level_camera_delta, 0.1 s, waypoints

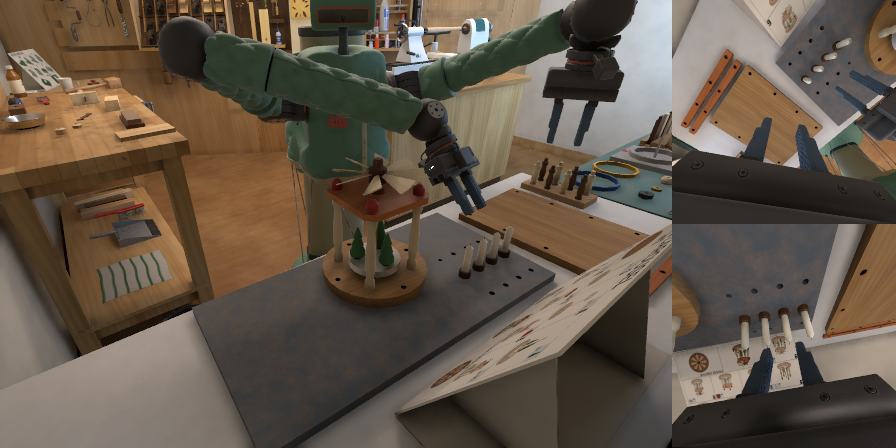R 279 356 682, 43 72 -55, 79 0 62, 33. L 431 217 689, 0 100 0, -90 0 44, 35. Camera 1287, -1 50 87, 100 2 0

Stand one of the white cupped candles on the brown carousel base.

R513527497494508496500 L499500500500501500500
